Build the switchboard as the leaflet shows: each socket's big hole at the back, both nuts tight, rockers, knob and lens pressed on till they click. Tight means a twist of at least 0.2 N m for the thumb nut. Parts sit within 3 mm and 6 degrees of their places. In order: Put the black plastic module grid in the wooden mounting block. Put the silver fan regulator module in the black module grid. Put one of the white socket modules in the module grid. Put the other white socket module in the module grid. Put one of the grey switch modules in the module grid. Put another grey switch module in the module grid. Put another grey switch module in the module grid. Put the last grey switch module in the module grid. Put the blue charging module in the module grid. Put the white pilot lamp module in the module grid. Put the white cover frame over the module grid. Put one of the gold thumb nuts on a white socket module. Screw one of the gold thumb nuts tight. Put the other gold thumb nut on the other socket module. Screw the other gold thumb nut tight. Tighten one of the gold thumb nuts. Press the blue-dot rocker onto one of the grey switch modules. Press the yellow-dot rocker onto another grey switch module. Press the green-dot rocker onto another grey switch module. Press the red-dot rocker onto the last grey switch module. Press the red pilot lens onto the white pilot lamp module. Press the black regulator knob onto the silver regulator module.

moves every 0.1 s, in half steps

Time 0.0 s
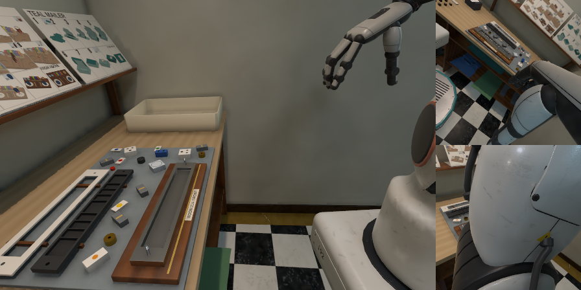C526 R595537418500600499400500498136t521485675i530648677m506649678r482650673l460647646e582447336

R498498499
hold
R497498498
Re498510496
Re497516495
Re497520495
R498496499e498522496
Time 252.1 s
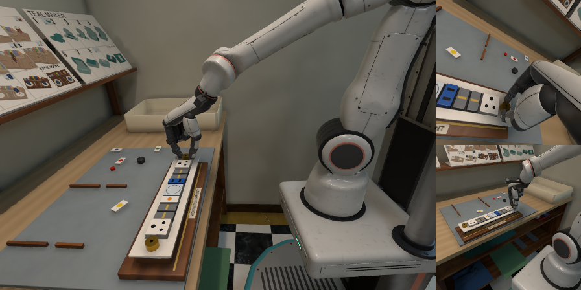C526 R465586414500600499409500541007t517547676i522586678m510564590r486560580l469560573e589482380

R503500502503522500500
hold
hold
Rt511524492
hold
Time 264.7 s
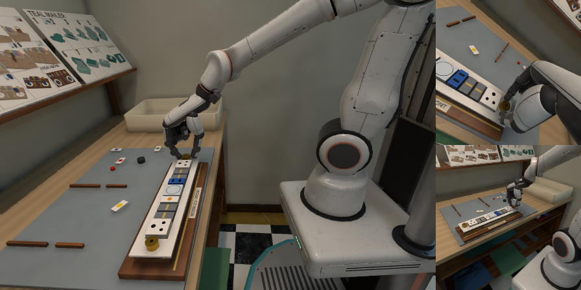C526 R466586415501600501400501504013t520543676i524590678m509564589r486561579l469559572e586482379

R500500500499462502500
R500500500497460500500t500499500m500499502r500499502l500499501
R499498502497460500500t501498500i499501500m500499508r500498506l500498505
R499498502499470502500i498501500m500499508r500499505
R502500501500486500500i498501500m500501506r500499503
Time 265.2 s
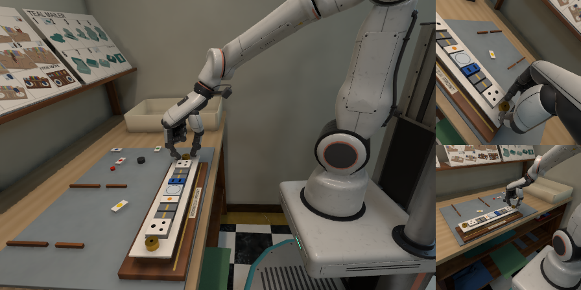C526 R465586415499600501404499474015t520541676i523591678m509563595r486559584l469557576e579481381

R503500500498496499500i499501500m500500503r500499503l502497504
Rm500500503l501498505
R500500500m499500503r500500503
Ri499501500m499499507r500499507l500500505
Rt501504500i500497500
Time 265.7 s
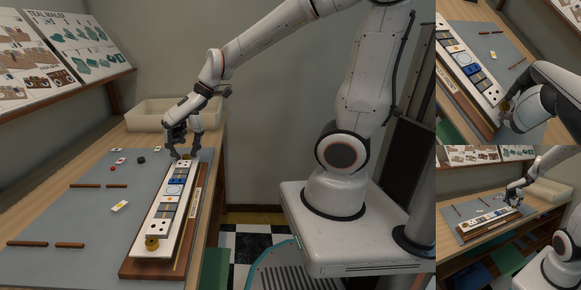C526 R465586414500600500404500472015t521541676i522593678m509562603r486557592l469555584e578481382

hold
Ri500496500m500500501
Rt500499500i500496500
Rt500498500i500496500
Ri500495500
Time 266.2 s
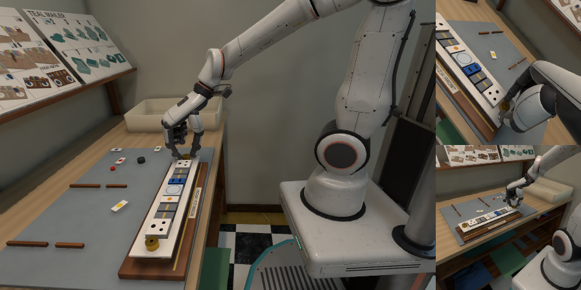C526 R465586414500600500404500472011t521543676i522588678m509562605r486557594l469555585e578481381

R502500501500514500500t501505499i501495498m500500499r500500499l501501499
R503500500501536498500t502515496i502486495m500500496r500500496l501501497
R503500500501546498500t502523493i503478492m500500495l501501496
R503500500500544500500i503477492m500500495r500500496l501501496
R502498501502542501500t504521494m500500496r500500496l501501496
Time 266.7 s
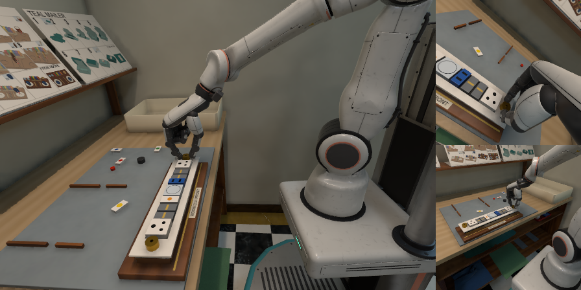C526 R465586414501600499400501501006t518547675i522586677m509562600r486557589l470556581e584482379

R503498502502538501500m500500496r499500496l501501497
R503498502503534500500t508521494m500500496r499501496l500501497
R502500501503534500500i504478492m500500496r500501496l500500497
R502500501503536500500m500500496r500501496l500501497
R504500501500534500500m500500496r500501496l500501497
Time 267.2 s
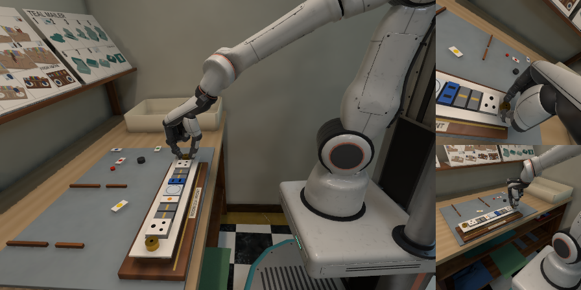C526 R465586414500600499407500537006t517547675i524586678m509563593r486558582l469558575e589482379

R502500501500532500500t509520494m500500496l500501497
R502498501503524500500i502478492m500501497r499502498l500501498
hold
hold
Rt510521493r500502499
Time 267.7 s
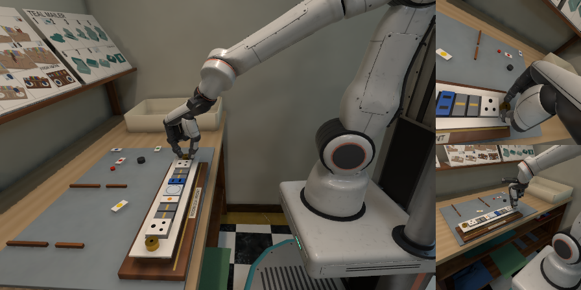C526 R465586414500600500413500549006t517547675i523586678m509564590r486560580l469559572e590482381

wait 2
Rt506513497i501487496
Rt501502499i500498499r500499500
Rt500499500i500501500
Rt500499500i500501500
Rt500498500i500501500
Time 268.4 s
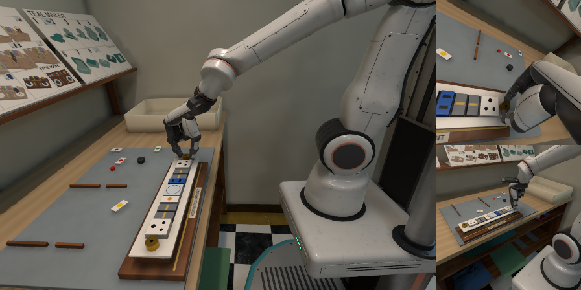C526 R465586415500600500413500549010t517545676i522589678m509564590r486560579l469559572e590482381

Rt500498500i500501500
hold
hold
R500494500
R500482500
R500470500
